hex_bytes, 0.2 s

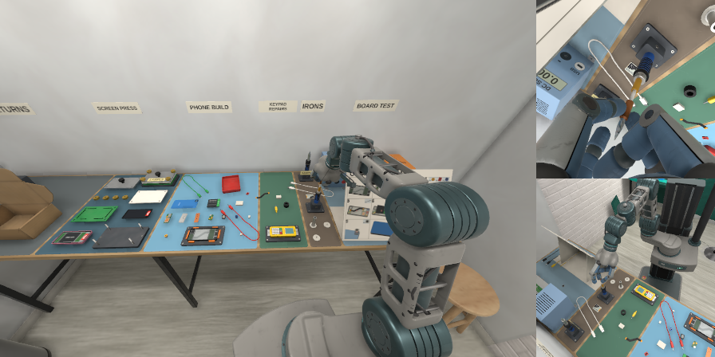R 233 490 603, 2 87 49, -100 -2 9, 5, tips 0 -13 158, -23 0 98, 0 12 159, -41 0 157. Camera 1499, 0 63 78, 100 0 0

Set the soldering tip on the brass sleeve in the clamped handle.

81D801835800800800FFF800800800800800800800800800800800800
